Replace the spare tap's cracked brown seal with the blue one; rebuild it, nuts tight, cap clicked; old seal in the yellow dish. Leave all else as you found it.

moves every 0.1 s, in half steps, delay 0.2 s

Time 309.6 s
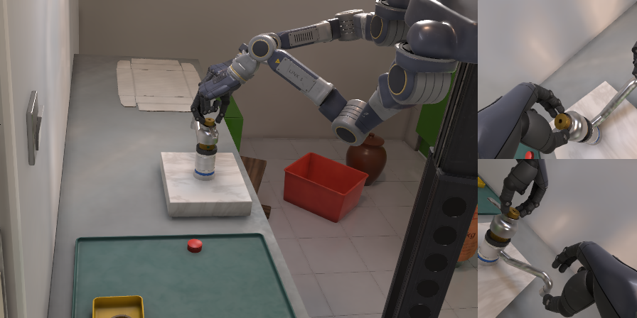C528 R500674661471594482420466450046t515516624i524577626m506578626r490540567l478540559e602622720 L499669618501600501597499525027t515474624i524432625m506432625r490460564l478461557e591652599

L500496496498414501500l501500502
L500496496498442501500t500495500i500505500m500505500
L503496497500472500500t500497499i499501499m500500499
L503498497t501491497i499502499m500503498r500500498l500500499
Lt501489497i499503499m500504498r500500497l500500497
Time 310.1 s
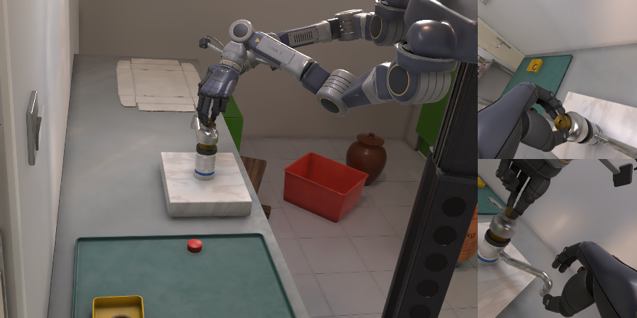C528 R500674661471594482420466450046t515516624i524577626m506578626r490540567l478540559e602622720 L499669618500600500544500590021t515472625i524436626m506435626r490460566l479461560e579636606

Lr500500497
L503498497500510500500i499504499r500500497l501500497e508500503
L503498497500532500500r500500497
L503500497500558500500r500500497l501499498
L503500497502588499500i500504499r500500497l500500498
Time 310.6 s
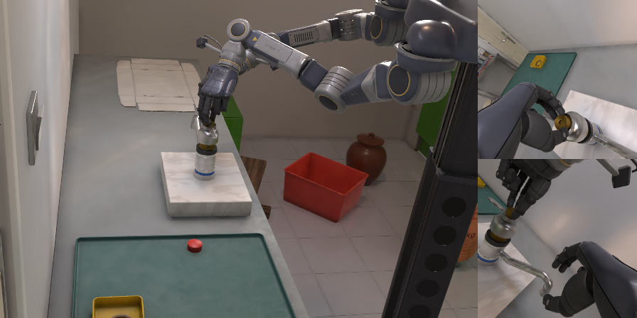C528 R500674661471594482420466450046t515516624i524577626m506578626r490540567l478540559e602622720 L499669618500600500543500590020t515470624i524436625m507435625r490460563l479461556e579636606

L503500497502610499500
L503500497500618500500t500488497i500505499m499505499r500499497l500500498
L503500497501616502500t500487496m499506498l500499498e519544468
L501500497501614502500i499506498
L501500497500614500500r499499499l500499499
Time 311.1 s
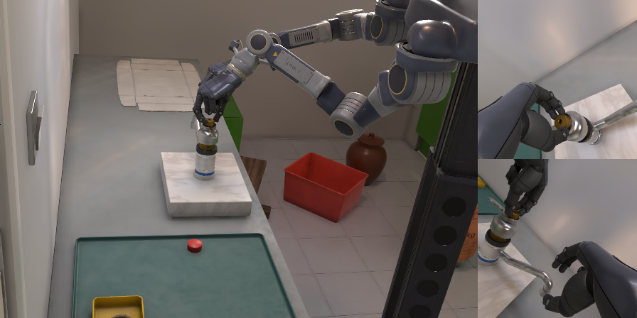C528 R500674661471594482420466450046t515516624i524577626m506578626r490540567l478540559e602622720 L499669618501600500596499529019t516470624i524436625m506435625r491460559l479460553e591651600

L500500496500614500500l500499499
L501498497502616499500r499499499
L501498497502618499500e419472486
L501498497502618499500
L501498497502618499500
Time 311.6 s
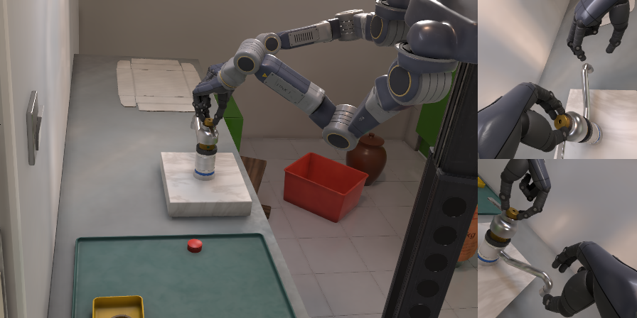C528 R500674661471594482420466450046t515516624i524577626m506578626r490540567l478540559e602622720 L499669618500600499572499430019t516470624i524437625m506436625r490458557l478459551e582655593

L501498497501612497500e407446478
L501498497501590497500t499486496i499505499r500499499
L501496497501564497500t499491498i499503499m500503499r500499500
L501496497501532497500t500498500i500501500m500501500r500500501
L501498497499502498500t500501500i500499500m500499500r500501500
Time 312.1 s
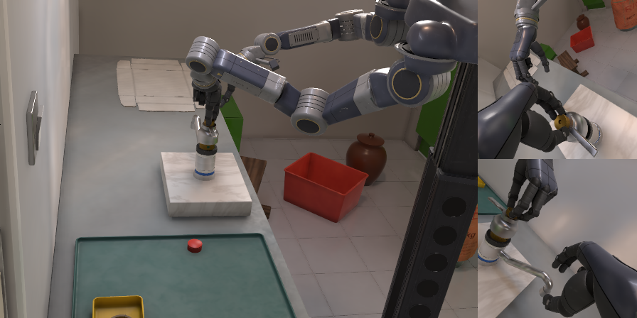C528 R500674660471594482420466450046t515516624i524577626m506578626r490540567l478540559e602622720 L499669617499600500479500402019t516470624i524437625m506436624r490458556l478459551e561644588

L503498497500472500500t500502500i500498500m500498500
L504498498500442500500t499502500i500498500m500498500
L504500498500412500500e566540523
L506500498499392498500
L506498498499386498500t500501500r500500502l500501501
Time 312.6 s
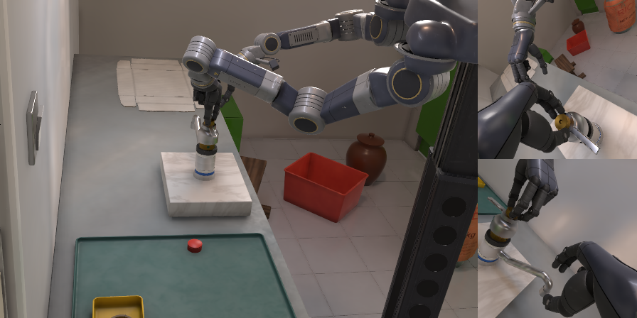C528 R500674661471594482420466450046t515516624i524577626m506578626r490540567l478540559e602622720 L498669618500600500487500401024t516473624i524434625m506434625r490459556l478459551e562645588

L504498498500384500500e586532521
L501500497498384501500t499501500i500499500m500499500r500502503l501502503
L501500497498384501500r500501505l501501505
L502498499498382501500
L502498499498382501500r500499503
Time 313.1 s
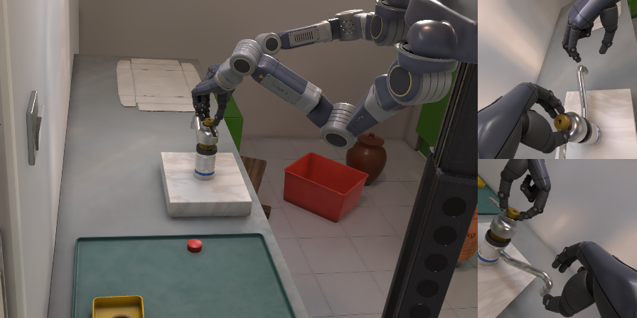C528 R500674661471594482420466450046t515516624i524577626m506578626r490540567l478540559e602622720 L499669617501600500580499440026t516474624i524433625m506433625r490459558l478460553e585655594

L500498500498382501500r500500502l500500502e508460540
L501498502498384501500r500500502
L503498501497384499500i500499500m501499500r500500502l500500502
L501496497497390499500t500495500i500505500m501504500r500500502
L498496496498410501500
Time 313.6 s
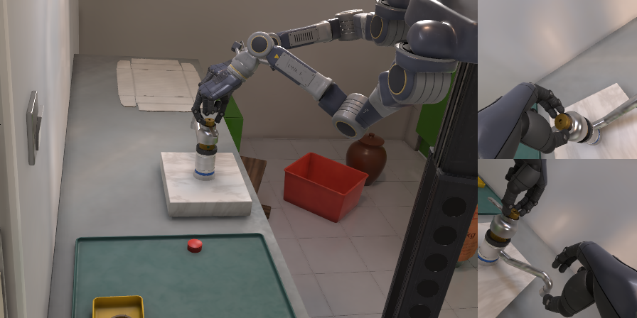C528 R500674661471594482420466450046t515516624i524577626m506578626r490540567l478540559e602622720 L499669618500600501590499543027t515474624i524432625m506432625r490460564l478461558e591649602

L500496496499438503500t500495500i499505500m500505500l501500501
L503496497501470502500t501497499i499501500m499500500
L503498497500498500500t502491498i499502499m500502499r500500499l500500499
L503500497500528500500t503486496i499505498m500504498r500500497l500500497
L501500497502558499500t503485496i499506498m500505498e541538494
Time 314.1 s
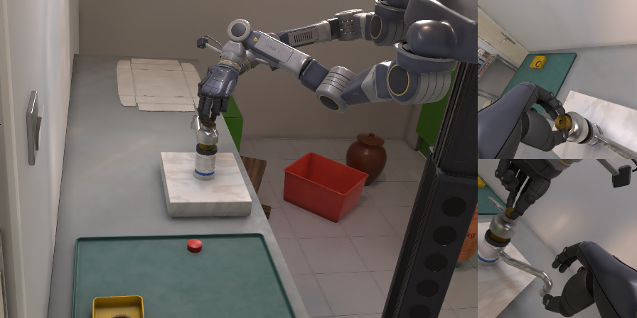C528 R500674661471594482420466450046t515516624i524577626m506578626r490540567l478540559e602622720 L499669618500600500541500591021t514472625i524436626m506436625r490460566l479461560e579635607

L501500497502588499500t502485496i499508498m500506498r500500497l501499497
L503500497500606500500r500500497
L501498497500612500500l501499498
L502500499500614500500t501486496r500500497l500500498
L502500499501612502500
